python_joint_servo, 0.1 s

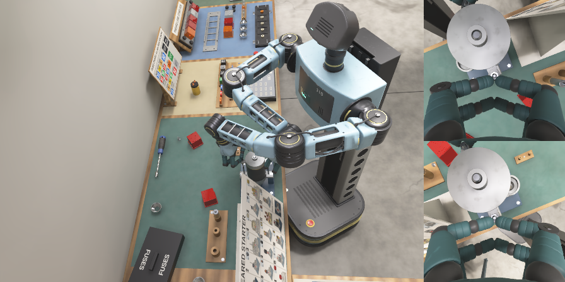R joints 90 -3 -98 103 -98 98 68, 332 50 957, 19 -24 -95, -79 -62 0, 1, tips 19 -8 108, 19 9 109, -19 6 107, -19 -6 107. L joints 94 -6 -106 63 -73 95 105, 443 -30 957, -20 23 -95, 78 62 -1, 1, tips 19 9 109, 19 -8 109, -19 -6 107, -19 6 107. Torso joints 726. Base. Camera 696 677 2124, -14 -59 -80, -89 42 -16
right.servo_j([1.575, -0.053, -1.717, 1.792, -1.718, 1.717, 1.180])
right.gripper.move(0.001)
right.move_thumb(0.019, -0.008, 0.108)
right.move_index(0.019, 0.009, 0.109)
right.move_middle(-0.019, 0.006, 0.107)
right.move_ring(-0.019, -0.006, 0.107)
left.servo_j([1.648, -0.100, -1.849, 1.096, -1.282, 1.650, 1.826])
left.gripper.move(0.001)
left.move_thumb(0.019, 0.009, 0.109)
left.move_index(0.019, -0.008, 0.109)
left.move_middle(-0.019, -0.006, 0.107)
left.move_ring(-0.019, 0.006, 0.107)
torso.move(0.726)
base.move(0.000, 0.000, 0.000)

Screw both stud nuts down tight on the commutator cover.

right.servo_j([1.569, -0.086, -1.716, 1.689, -1.650, 1.732, 1.379])
right.gripper.move(0.000)
right.move_thumb(0.019, -0.004, 0.105)
right.move_index(0.019, 0.000, 0.103)
right.move_middle(-0.019, 0.002, 0.104)
right.move_ring(-0.019, -0.001, 0.103)
left.servo_j([1.678, -0.122, -1.879, 1.154, -1.317, 1.633, 1.613])
left.gripper.move(0.000)
left.move_thumb(0.019, 0.004, 0.106)
left.move_index(0.019, 0.000, 0.103)
left.move_middle(-0.019, 0.000, 0.103)
left.move_ring(-0.019, 0.001, 0.103)
torso.move(0.728)
